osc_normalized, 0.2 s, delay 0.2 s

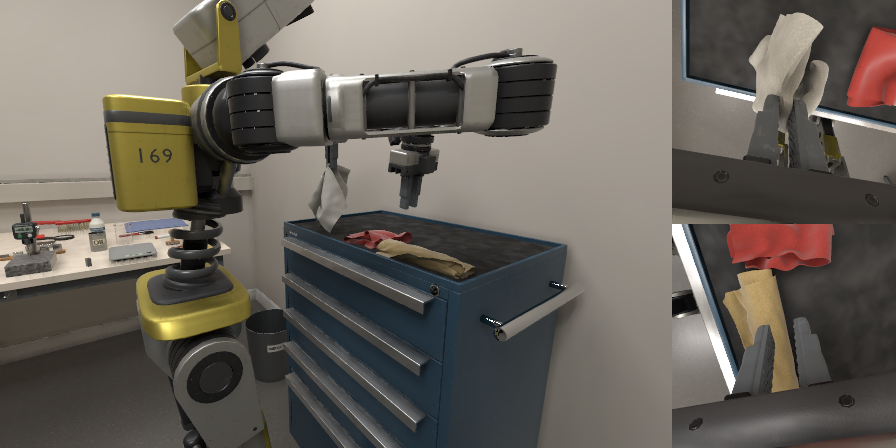R 432 -115 516, 8 18 -98, 99 4 9, 18. L 422 194 598, 2 0 -100, 4 -100 0, 10. Base. Camera -117 -626 614, 55 81 -20, 83 -56 0

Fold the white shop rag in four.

[0.000, 0.000, 0.000, 0.000, 0.000, 0.000, 0.66, -0.067, 0.022, 0.144, 0.000, 0.000, 0.000, 0.87, 0.000, 0.000, 0.000]
